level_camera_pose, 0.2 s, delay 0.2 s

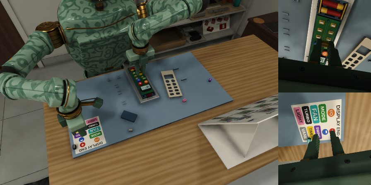R -202 584 301, 1 100 0, 48 0 -88, 26. L 8 581 592, 1 100 -1, 92 -1 39, 15. Base. Camera 1468, 0 78 63, 100 0 0
R449646325501600500548500412026 L502645398501600499592499539015 B500500500

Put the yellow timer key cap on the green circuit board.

R441650316500600499527499404026 L496648401500600500593500537008
